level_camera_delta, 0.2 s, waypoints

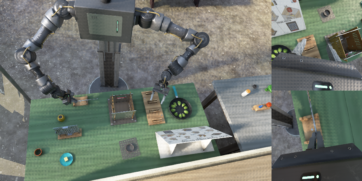R -327 1397 633, 49 87 9, 18 0 -98, 5. L 290 1203 581, -19 82 -54, -94 0 33, 70. Base. Camera 1460, 10 87 47, 99 -11 0

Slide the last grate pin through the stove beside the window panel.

R548494473500500500495 L500500500 B500500500
